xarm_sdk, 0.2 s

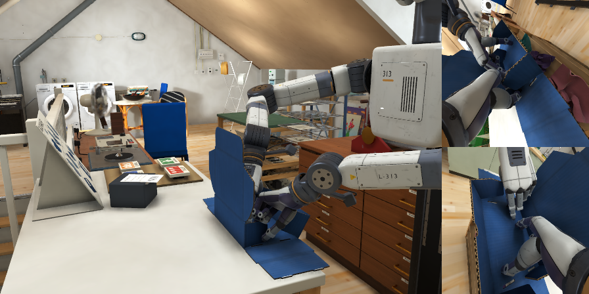R 567 -39 865, 2 1 -100, 65 76 3, 96, tips 15 -10 122, 24 106 124, 6 107 125, -10 40 66, -21 39 60. L 596 94 870, 52 -2 -85, 2 100 -1, 16, tips 20 -53 120, 21 -105 124, 4 -63 118, -10 -40 66, -21 -39 60. Base. Camera 969 810 1264, -34 -91 -22, -93 36 -3
right.set_servo_cartesian([566.9, -39.5, 865.3, 178.5, 0.5, 139.1])
right.set_gripper_position(850)
right.move_thumb(15.4, -9.6, 122.4)
right.move_index(24.1, 105.7, 123.9)
right.move_middle(6.1, 106.9, 125.3)
right.move_ring(-10.1, 40.5, 66.5)
right.move_little(-21.1, 38.7, 60.0)
left.set_servo_cartesian([595.9, 94.1, 870.5, -179.3, 31.2, 179.1])
left.set_gripper_position(141)
left.move_thumb(19.6, -53.3, 119.8)
left.move_index(21.0, -105.4, 124.3)
left.move_middle(4.2, -63.1, 117.7)
left.move_ring(-9.7, -40.4, 66.0)
left.move_little(-21.1, -39.3, 59.5)
base.move(0.0, 0.0, 0.0)

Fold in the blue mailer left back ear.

right.set_servo_cartesian([567.5, -42.8, 850.2, 180.0, 0.2, 138.5])
right.move_thumb(17.6, -8.2, 122.2)
right.move_index(24.2, 106.6, 123.8)
right.move_middle(3.7, 106.0, 126.5)
right.move_ring(-10.2, 40.2, 66.6)
right.move_little(-21.4, 38.9, 60.6)
left.set_servo_cartesian([595.6, 97.6, 855.3, -180.0, 30.1, 178.9])
left.set_gripper_position(8)
left.move_thumb(19.6, -55.3, 116.8)
left.move_index(20.9, -105.4, 124.4)
left.move_middle(4.6, -50.6, 112.8)
left.move_ring(-9.8, -40.6, 66.2)
left.move_little(-20.9, -39.2, 59.8)
